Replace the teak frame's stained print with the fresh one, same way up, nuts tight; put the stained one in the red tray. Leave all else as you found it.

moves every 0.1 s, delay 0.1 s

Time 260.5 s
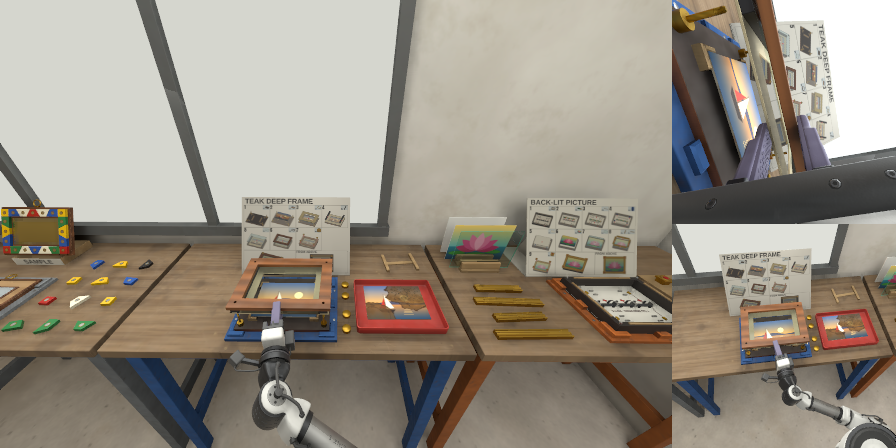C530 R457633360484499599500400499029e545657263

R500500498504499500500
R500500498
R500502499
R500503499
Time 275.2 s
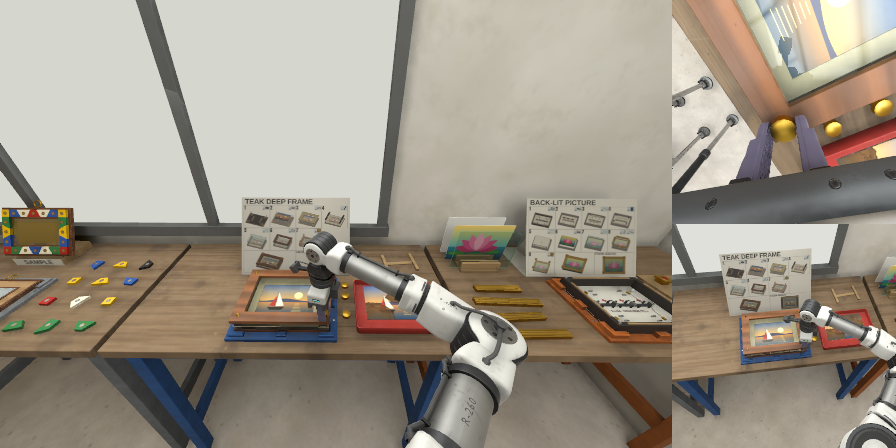C530 R489641360500600499535501594026e561593307

R498502501500563500500
R498502501501563500500e499505500
R499502502501563499500
R499502502500563500500
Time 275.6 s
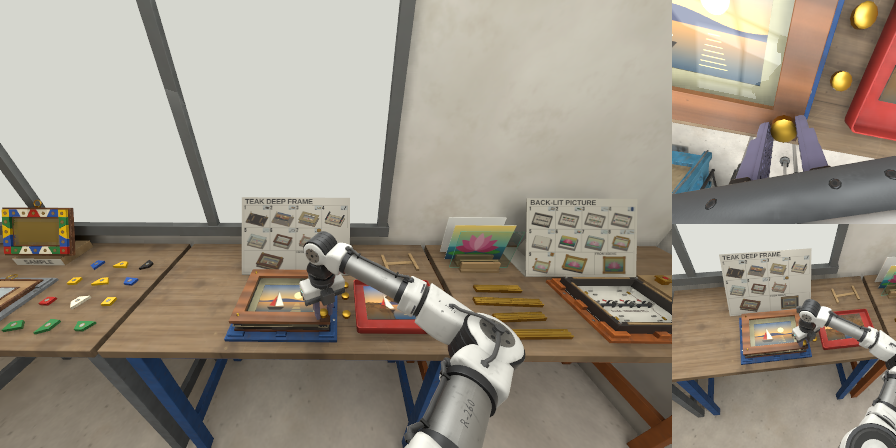C530 R489640360501600499598500521026e561595307

R499502502500563500500e501495500
R499502502501563500500e503485500
R499502502501563499500
R500502502501563499500
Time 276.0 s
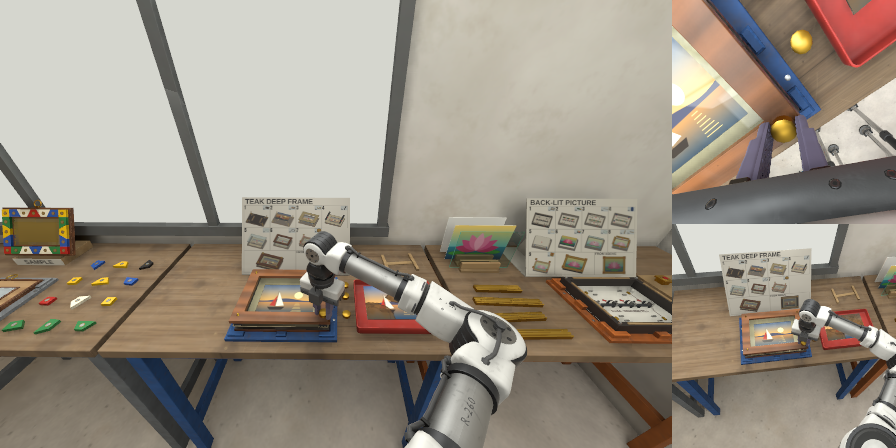C530 R489640360500600499584499446026e561593308

R500501501500563500500e500506499
R500501501501563500500
R500501501500563499500e499505500
R500502501500559499510
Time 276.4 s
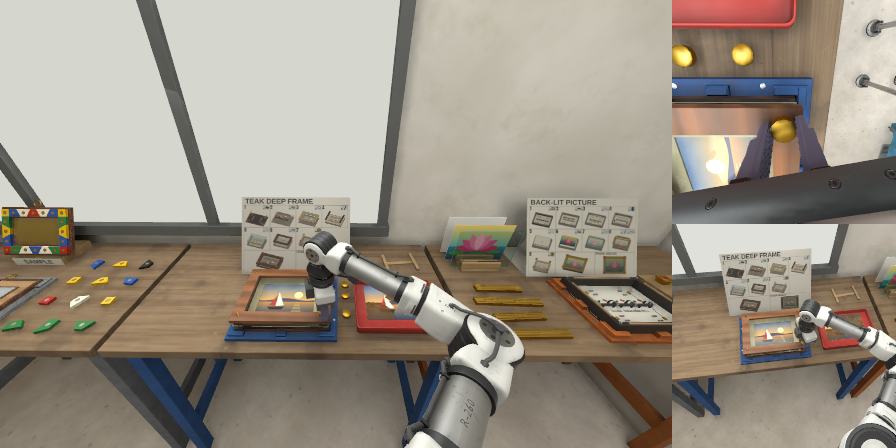C530 R489640360500600499511499401026e561595307

R500501501500538500509
R500501501500515500500
hold
R500501500
